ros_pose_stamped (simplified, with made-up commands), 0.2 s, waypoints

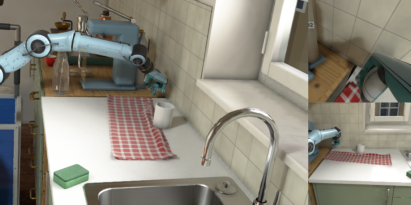R 343 912 39, -24 1 -97, -15 99 5, 0, tips 25 53 96, 20 58 148, 8 52 88, -12 48 78, -26 46 71. Camera 2249 284 711, -89 30 -34, 28 95 11
pose: {position: {x: 0.3426, y: 0.9115, z: 0.0394}, orientation: {x: 0.078, y: -0.989, z: -0.017, w: 0.122}}
gripper: {position: 0.0000}
thumb: {thumb_x: 0.0249, thumb_y: 0.0525, thumb_z: 0.0957}
index: {index_x: 0.0203, index_y: 0.0575, index_z: 0.1484}
middle: {middle_x: 0.0078, middle_y: 0.0515, middle_z: 0.0883}
ring: {ring_x: -0.0121, ring_y: 0.0476, ring_z: 0.0785}
little: {little_x: -0.0262, little_y: 0.0464, little_z: 0.0709}

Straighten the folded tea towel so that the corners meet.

pose: {position: {x: 0.3528, y: 0.9031, z: 0.0465}, orientation: {x: 0.065, y: -0.991, z: -0.017, w: 0.118}}
thumb: {thumb_x: 0.0249, thumb_y: 0.0527, thumb_z: 0.0957}
index: {index_x: 0.0202, index_y: 0.0573, index_z: 0.1486}
middle: {middle_x: 0.0078, middle_y: 0.0515, middle_z: 0.0882}
ring: {ring_x: -0.0121, ring_y: 0.0476, ring_z: 0.0784}
little: {little_x: -0.0266, little_y: 0.0457, little_z: 0.0715}
